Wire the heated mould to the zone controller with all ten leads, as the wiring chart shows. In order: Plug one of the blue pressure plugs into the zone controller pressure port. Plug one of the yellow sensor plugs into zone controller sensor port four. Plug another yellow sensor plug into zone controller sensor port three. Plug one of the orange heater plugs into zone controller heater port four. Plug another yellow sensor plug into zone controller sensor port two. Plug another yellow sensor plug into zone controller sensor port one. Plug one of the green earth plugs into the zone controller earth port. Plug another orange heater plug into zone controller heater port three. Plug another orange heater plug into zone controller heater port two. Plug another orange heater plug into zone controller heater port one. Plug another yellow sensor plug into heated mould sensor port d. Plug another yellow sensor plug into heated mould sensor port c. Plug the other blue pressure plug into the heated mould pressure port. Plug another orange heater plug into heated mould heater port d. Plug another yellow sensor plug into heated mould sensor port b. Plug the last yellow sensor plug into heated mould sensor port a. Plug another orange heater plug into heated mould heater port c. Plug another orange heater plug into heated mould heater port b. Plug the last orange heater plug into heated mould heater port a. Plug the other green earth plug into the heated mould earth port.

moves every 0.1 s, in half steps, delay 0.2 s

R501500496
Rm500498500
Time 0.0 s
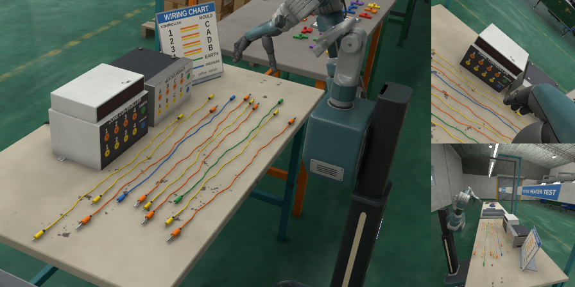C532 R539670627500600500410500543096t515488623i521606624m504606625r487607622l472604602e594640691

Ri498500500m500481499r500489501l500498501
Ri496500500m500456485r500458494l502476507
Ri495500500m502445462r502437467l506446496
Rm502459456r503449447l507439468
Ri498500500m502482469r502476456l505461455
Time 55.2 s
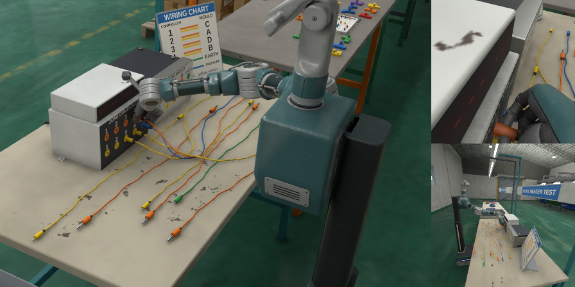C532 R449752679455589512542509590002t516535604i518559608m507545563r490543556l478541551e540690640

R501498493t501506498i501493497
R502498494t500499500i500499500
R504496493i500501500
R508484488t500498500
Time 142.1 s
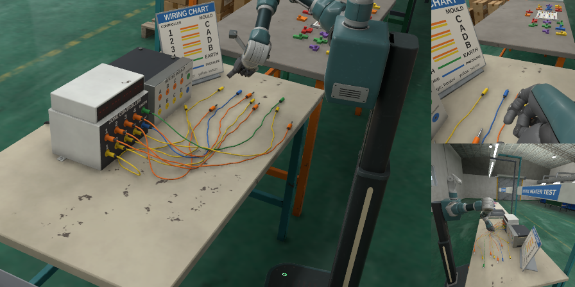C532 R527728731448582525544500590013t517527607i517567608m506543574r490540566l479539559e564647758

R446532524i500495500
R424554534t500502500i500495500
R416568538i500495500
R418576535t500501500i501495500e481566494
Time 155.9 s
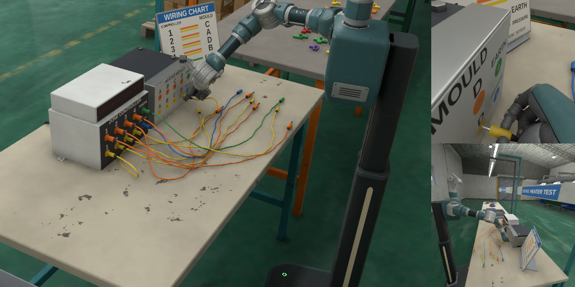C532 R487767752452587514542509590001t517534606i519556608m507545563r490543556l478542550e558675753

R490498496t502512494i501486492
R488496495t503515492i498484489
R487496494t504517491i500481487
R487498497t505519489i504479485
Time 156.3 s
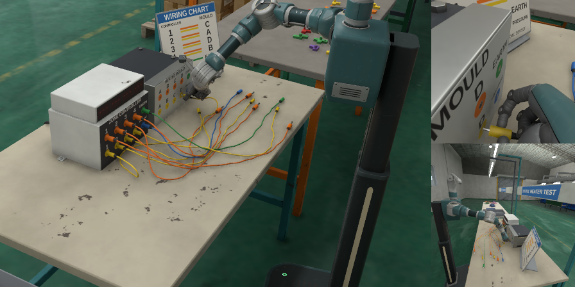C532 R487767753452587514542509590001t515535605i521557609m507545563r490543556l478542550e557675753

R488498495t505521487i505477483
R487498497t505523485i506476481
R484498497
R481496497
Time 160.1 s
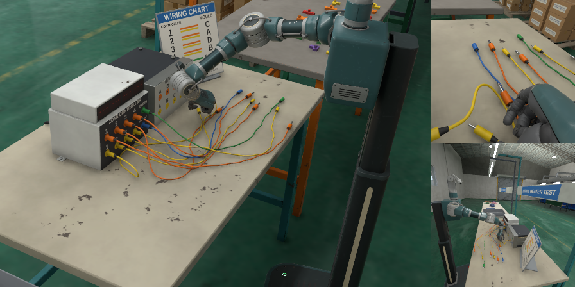C532 R501769738485589543594500534012t517528606i517566608m507543574r490541566l478539560e547686735

R502534528
R502536525
R501530517
R502522507
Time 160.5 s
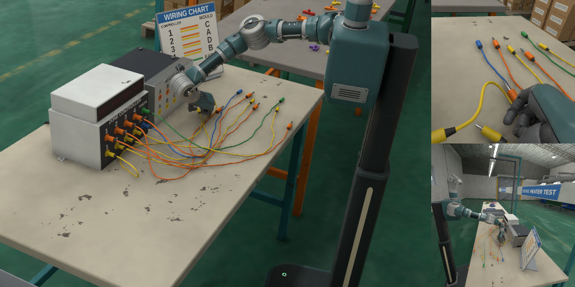C532 R500775743485589543594500534012t517528606i517566608m507543574r490541566l478539560e548690734

hold
R503506500
Rr500499501
hold
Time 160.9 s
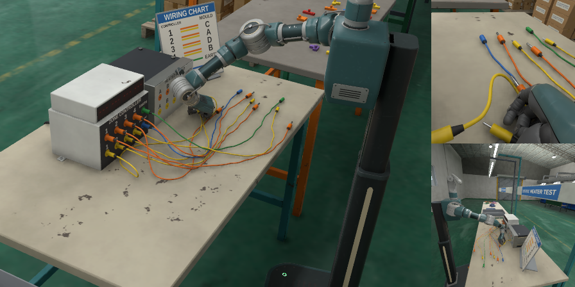C532 R500778745485589543594500534011t518528606i518566608m507543574r490541566l478539560e548692733

Rt500502501i500497500
Rt500504501i501495500
hold
Rt499504500i500495500
R503506500i500495500
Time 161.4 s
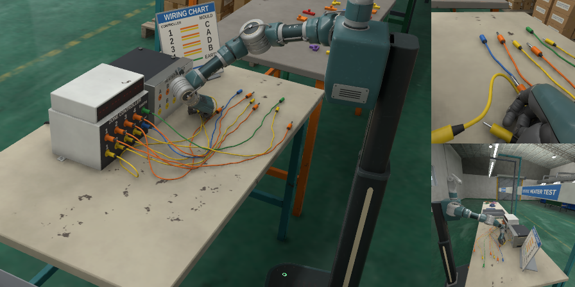C532 R500778745484589543594500534007t518531606i518562607m507543574r490540567l478539560e548692733

R503506500500500500500
Rt499499500i500500501
Rt500505498i501495497m500500498r500501498l501500499
Rt501511495i502490494m500500497r500500497l501500497
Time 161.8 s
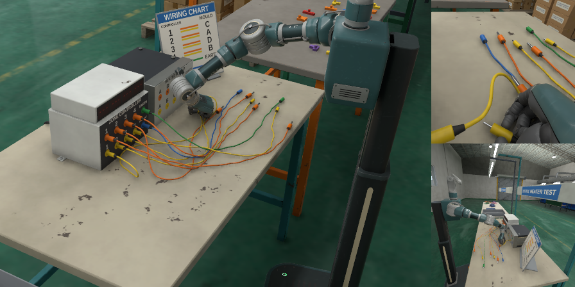C532 R500778745485589543594500534003t518533606i518558607m507543574r490540567l478539560e548692733

Rt501515493i503486492m500500497r500500497
R504502498m500500497r500500497l501500497
R503486497m500500497r500500497l501500497
R504466496501498501500t502514493i503486492m500500497r500500497
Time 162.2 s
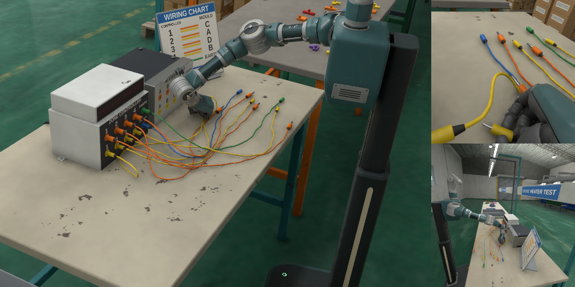C532 R500778745485589542594500534000t518535605i519557607m507543571r490540564l479539557e548692733

R515436486501494501500t502512494i503487493m500500497r500500497l500500498
R528418474500486500500t501507497i502491496m500500497r500500497l500500498
R532430464499470499500t501506497i502492496m500500497l500500498
R527454457498456496500t501508496i502491495m500500497r500501497l500501498
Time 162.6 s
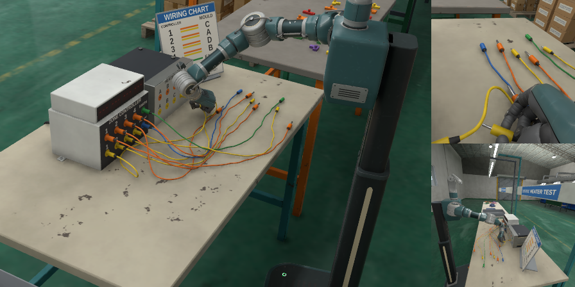C532 R503767742482589542592500539000t518535605i519557608m507543567r490540560l479539554e550683741

R498472460500448494500t501510495i501490494m500500497
R467480471498448496500t501512494i501488493m500501498l500501499
R448492489498448496500t502513493i503487492r499501499l500501499
R445502505498450496500t502509496i501491495m500501499
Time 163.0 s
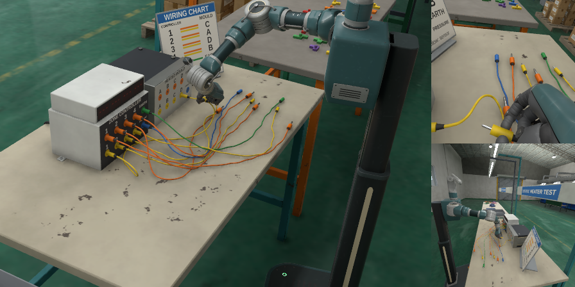C532 R502760734471590532572498569000t517535606i520557608m507544563r490541557l479540552e550676744

R451516513500456497500t502507496i497493496m500501499r500501499l500501499
R460526515500466497500t503509496i501492496r500501499
R471528512499480499500t502510495i501490495r500502499l500501500
R481522507t502512494i502489494
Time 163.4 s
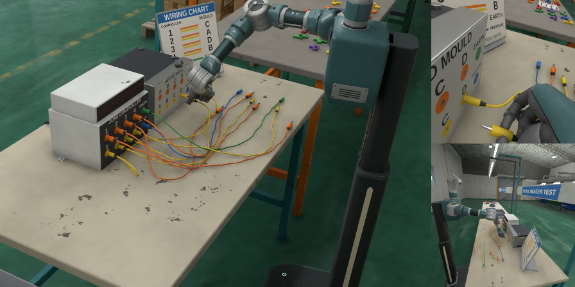C532 R491763737465591521546497589001t517535606i519556608m507545562r490542556l478541551e550675743

R490512502t502511494i502490494
Rt501506497i501494497
hold
R503498497
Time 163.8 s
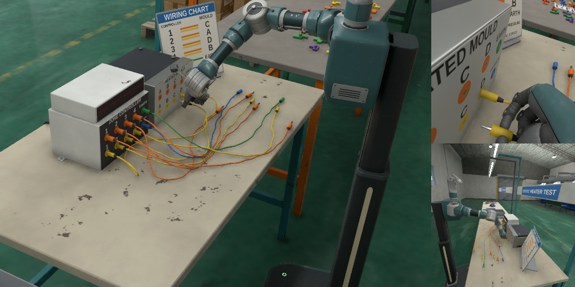C532 R488766738465591520543497590001t517535606i521556608m507545562r490543556l478542551e549677742

Rt502506497
hold
R500498497501500501500
R493500499
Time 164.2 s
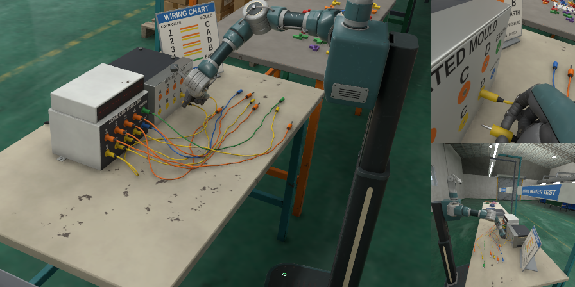C532 R488766738464591520543497590001t518534606i518557608m507545562r490543556l478542551e549677742

R487502502503498503500
R483502501503496503500
R483502504503498503500
R486500504
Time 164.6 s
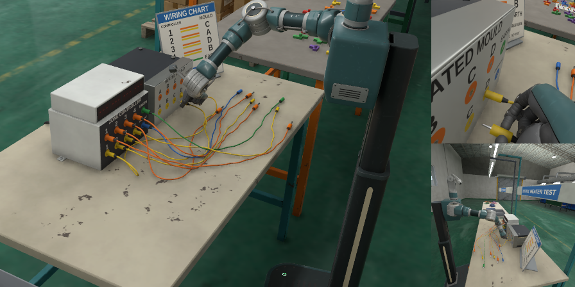C532 R485766738463590521542496591001t518534606i518557608m507545562r490543556l478542551e548678741

R490498502
R492498501
R493498502
hold
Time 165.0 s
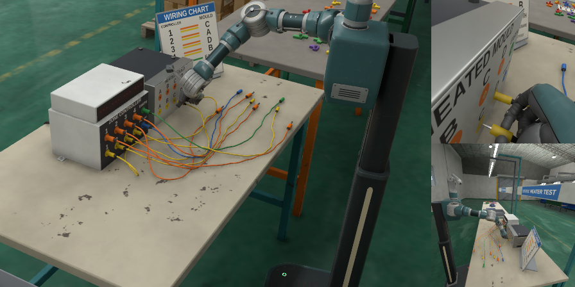C532 R482766739462590521542496591001t518534606i518557608m507545562r490543556l478542551e547678739

R500498500
hold
hold
hold
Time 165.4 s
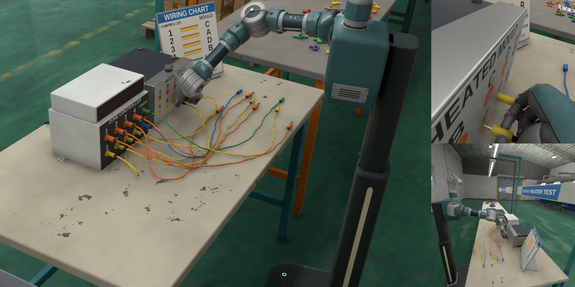C532 R481766740462590521542496591001t518535606i518557608m507545562r490543556l478542551e547678739

hold
R497498500t501509495i502490494m500500501
R493498499t501511495i502489493
R491500498t501512494i502488492
R491498498t502514493i503486491
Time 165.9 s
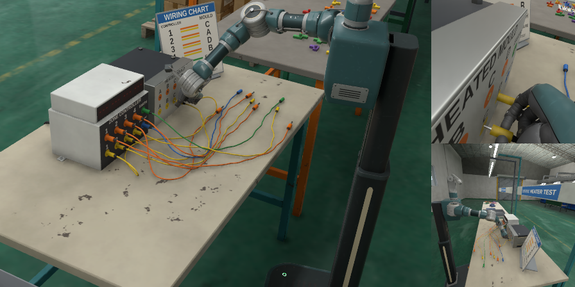C532 R481766740462590521542496591001t518535606i518557608m507545563r490543556l478542551e547679739

R493498496t502516491i503484489
R490496494500498503500t503518489i500481485
R491498495t504520488i503479484
R490498496t505522486i505477482
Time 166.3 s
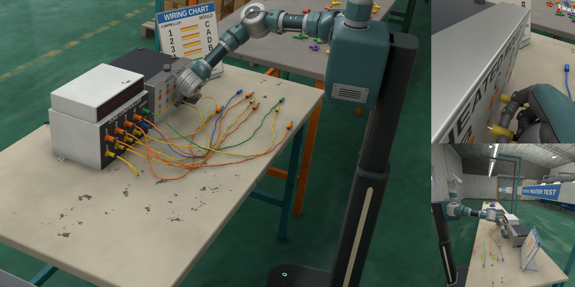C532 R480767740462590521542496591001t516536605i519557608m507545563r490543556l478542551e547679738

R487498497m500500499
R486498495
R484498494
R483498495
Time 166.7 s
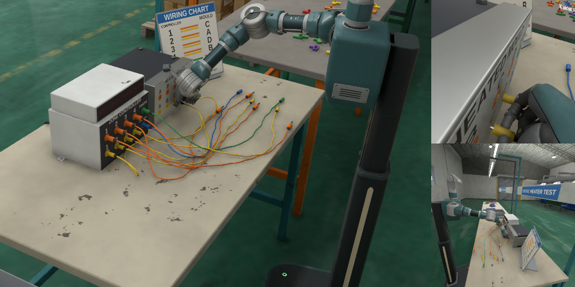C532 R479767740462590521542496591000t516536605i519557608m507545563r490543556l478542551e547680737

R477498499500498500500
R474498499
R476498497
R479498497
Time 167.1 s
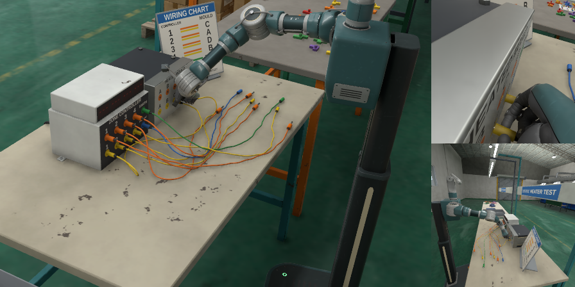C532 R478767741462590522542496590000t516537604i518558608m507545562r490543556l478542551e546680736

R487498499
R496498504
R496498504
hold
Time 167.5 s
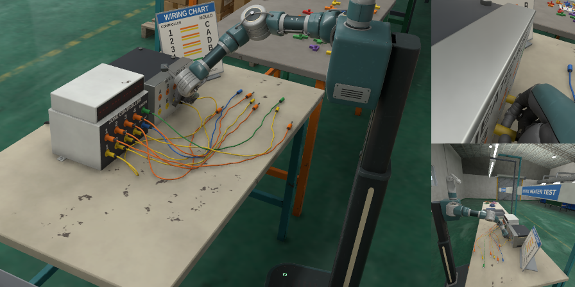C532 R478767741462590521542496591000t516537604i518558608m507545562r490543556l478542551e546680737

hold
R497498497t502511494i502487492
R504498496t500501500i500499500
R502496494t499499500i498500500
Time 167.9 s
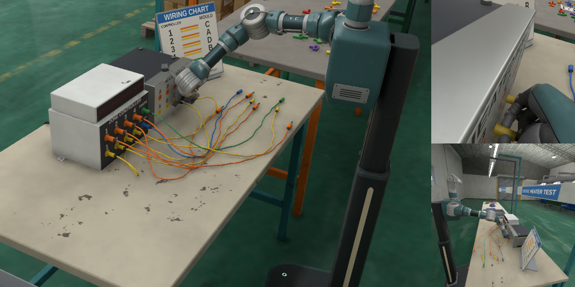C532 R478767741462590521542496591000t516537604i519558608m507545562r490543556l478542551e546680737

R502492494t499498500i495501499
R511482494t500498500i499501499
R520468496500502500500t500497501i499502499
R537458509501518501500t500493502i498507499m500499504r500498504l500499503
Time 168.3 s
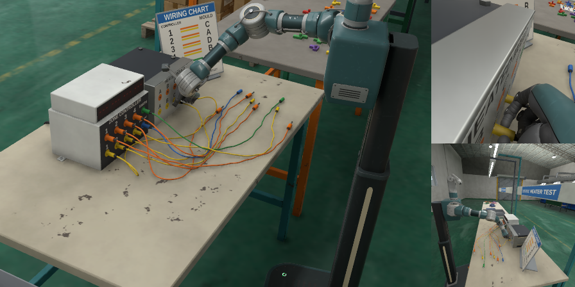C532 R478766741462590521542496591003t516535605i519560609m507545562r490543556l478542551e547678739

R557458524501534501500t501495501m500498507r500499503
R567474536500546500500t501496501m500498508r500498507l501498506
R569492543500550500500t501499500i500501500m500499507r500500504l500499503
R568502547501550501500m500500505r500500504l500500503
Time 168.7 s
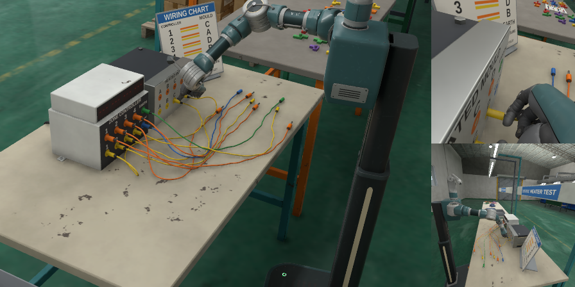C532 R488758744465589528556497583011t516529606i517566608m507543567r490542559l478541554e551674745

R568502550501552501500r500500502l500500502
R569502548501552501500r500500502
R568502547501550501500e524502527
R567500548501550501500r500499501l501500501e529502528
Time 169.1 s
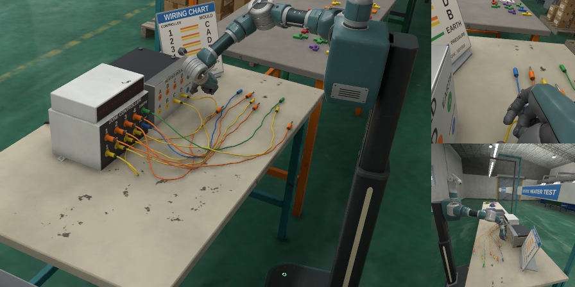C532 R503758755477589539583498555012t517528606i517567608m507543573r490541564l478540558e556676752

R567500548500550500500r500499501
R569504548500552500500
R567506548501552501500r500500501l500499501
R565508550501550501500
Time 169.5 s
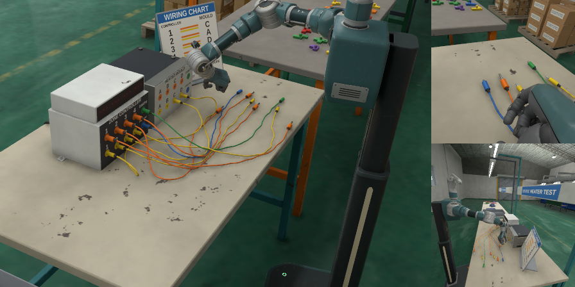C532 R518759767492589545598498521012t517528606i517567608m507543574r490540565l479540559e564676759

R564514549500548503500
R552526544500542503500
R538534539500532500500
R523534528500518500500
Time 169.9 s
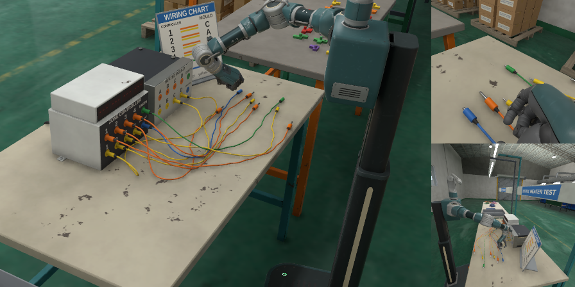C532 R532762778507589545599500484012t517528606i517567608m507543574r490540566l478539560e571679764

R511526515500506500500
R504512504
hold
hold
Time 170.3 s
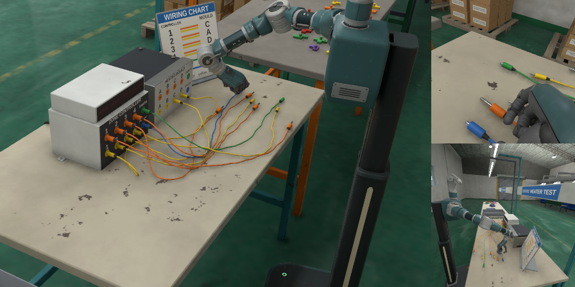C532 R536769784513589544596500472012t517528606i517567608m507543574r490540566l478539560e572683764

R508506509
R512514519500496500500
R517520526
R517520526500496500500
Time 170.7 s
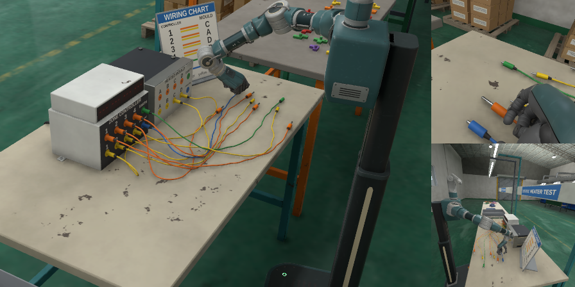C532 R537770785513589544596500473012t517528606i517567608m507543574r490540566l478539560e572684764

R517524523501496501500
R512526519501496501500
R508522512
R504516504
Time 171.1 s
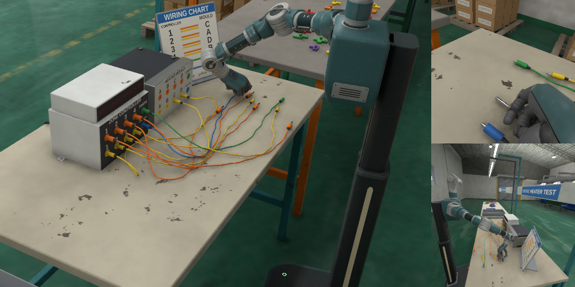C532 R540775791511589544597500476012t517528606i517567608m507543574r490540566l478539560e574686764

R503508500
hold
hold
Rt500499501
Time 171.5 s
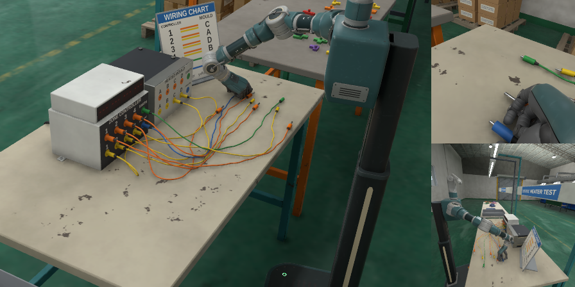C532 R540778793511589545597500476012t517528606i517566608m507543574r490540566l478539560e573688763

Rt500502501i500497500
Rt500504501i500495500
hold
Rt500503500i501495500
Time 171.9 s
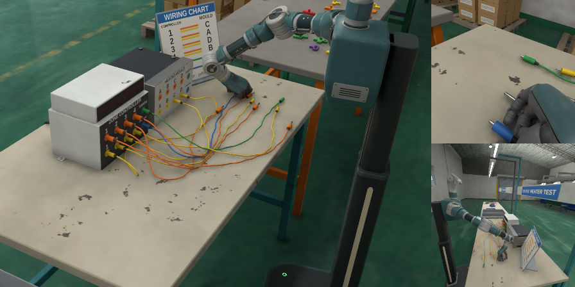C532 R540778793510589545597500477009t518530606i518564608m507543574r490540566l478539560e573688763

Rt500502500i501495500
Rt500502500i501495500
Rt500500499i500498499
Rt500506497i501494496m500500498r500500498l501501498
